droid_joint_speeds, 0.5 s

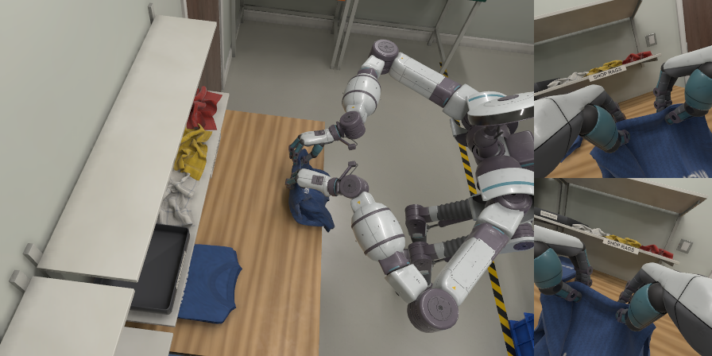R joints 129 39 -93 116 33 -63 96, 807 26 955, 36 31 -88, 93 1 38, 2, tips 22 47 152, 30 68 154, 5 70 154. L joints 113 57 -74 120 38 -57 77, 806 137 954, 36 -31 -88, -93 -1 -37, 1, tips 23 -49 152, 29 -71 154, 6 -70 154. Torso joints 289. Base. Camera 905 1023 2194, 1 -59 -81, -99 -11 7

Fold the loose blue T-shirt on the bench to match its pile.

[-0.09, -0.09, -0.05, -0.30, 0.04, 0.21, -0.09, 1.00, 0.000, 0.000, 0.000, 0.000, 0.000, 0.000, 0.000, 0.000, 0.000, -0.03, -0.14, -0.07, -0.31, 0.05, 0.13, -0.12, 1.00, 0.000, 0.000, 0.000, 0.000, 0.000, 0.000, 0.000, 0.000, 0.000, -0.003, 0.000, 0.000, 0.000]
